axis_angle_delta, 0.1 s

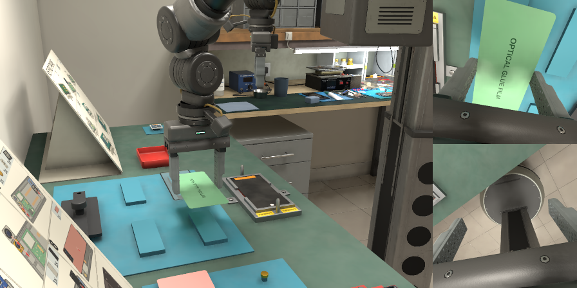R 313 -10 209, 0 0 -100, 0 -100 0, 110. L 438 388 75, 0 1 -100, 93 37 0, 71. Camera 363 1089 390, 5 -95 -32, -100 -6 0

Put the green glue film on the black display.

right position: 0.0 0.0 0.0
left position: -4.4 -4.0 0.0; rotation: -0.08 1.00 0.00 0.5; gripper: 6.3
